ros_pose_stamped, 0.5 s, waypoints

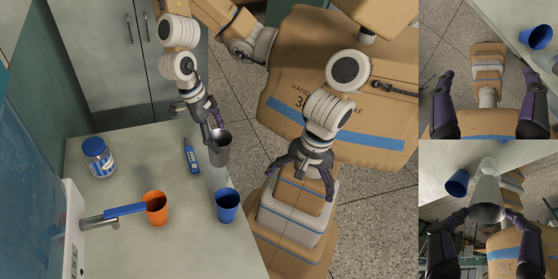R 245 -251 224, -14 40 -90, -94 -34 0, 64, tips 0 -44 146, 0 37 146. L 284 -14 221, 0 0 -100, 0 -100 0, 126, tips 0 75 146, 0 -74 147. Camera 732 -6 796, -59 -34 -73, -50 87 0
right_pose: {position: {x: 0.2452, y: -0.2513, z: 0.2239}, orientation: {x: -0.798, y: 0.561, z: 0.178, w: 0.126}}
right_gripper: {position: 0.0642}
right_thumb: {thumb_x: 0.0000, thumb_y: -0.0443, thumb_z: 0.1457}
right_index: {index_x: 0.0000, index_y: 0.0365, index_z: 0.1465}
left_pose: {position: {x: 0.2840, y: -0.0139, z: 0.2208}, orientation: {x: -1.000, y: 0.000, z: 0.001, w: 0.001}}
left_gripper: {position: 0.1261}
left_thumb: {thumb_x: 0.0000, thumb_y: 0.0746, thumb_z: 0.1460}
left_index: {index_x: 0.0000, index_y: -0.0740, index_z: 0.1466}

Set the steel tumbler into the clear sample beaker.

right_pose: {position: {x: 0.2467, y: -0.2496, z: 0.1665}, orientation: {x: -0.798, y: 0.561, z: 0.178, w: 0.127}}
right_gripper: {position: 0.0494}
right_thumb: {thumb_x: 0.0000, thumb_y: -0.0342, thumb_z: 0.1450}
right_index: {index_x: 0.0000, index_y: 0.0226, index_z: 0.1436}
left_pose: {position: {x: 0.2840, y: -0.0140, z: 0.2208}, orientation: {x: -1.000, y: 0.000, z: 0.000, w: 0.000}}
